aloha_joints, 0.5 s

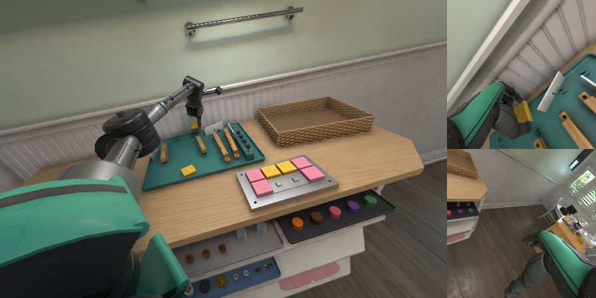R joints 92 78 -35 112 -94 102 -151, 444 -358 293, 0 0 -100, 100 0 0, 96, tips 15 -12 123, 21 106 124, 4 106 125, -13 107 122, -28 104 102. L joints 103 67 -84 42 56 -69 36, 531 744 85, -12 9 -99, -51 -86 -2, 27, tips 15 -18 124, 15 -76 125, 6 -45 63, -10 -42 56, -22 -42 51. Torso joints 191. Base. Head 48 25. Camera 147 69 397, 51 68 -54, 73 -66 -14
[1.792, 1.173, -1.473, 0.741, 0.985, -1.198, 0.626, 0.28, 0.015, -0.018, 0.124, 0.015, -0.076, 0.125, 0.006, -0.045, 0.063, -0.010, -0.042, 0.056, -0.022, -0.042, 0.051, 1.606, 1.363, -0.605, 1.951, -1.644, 1.785, -2.635, 1.00, 0.015, -0.012, 0.123, 0.021, 0.106, 0.124, 0.004, 0.106, 0.125, -0.013, 0.107, 0.122, -0.028, 0.104, 0.102, 0.191, 0.000, 0.000, 0.000, 0.845, 0.444]

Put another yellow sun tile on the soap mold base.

[1.803, 1.368, -1.426, 1.190, 1.017, -1.317, 0.619, 0.12, 0.016, -0.035, 0.121, 0.017, -0.059, 0.122, 0.006, -0.045, 0.063, -0.010, -0.042, 0.057, -0.021, -0.041, 0.051, 1.606, 1.364, -0.605, 1.951, -1.643, 1.784, -2.635, 1.00, 0.015, -0.012, 0.123, 0.021, 0.106, 0.124, 0.004, 0.106, 0.125, -0.013, 0.107, 0.122, -0.028, 0.104, 0.102, 0.191, 0.000, 0.000, 0.000, 0.844, 0.445]
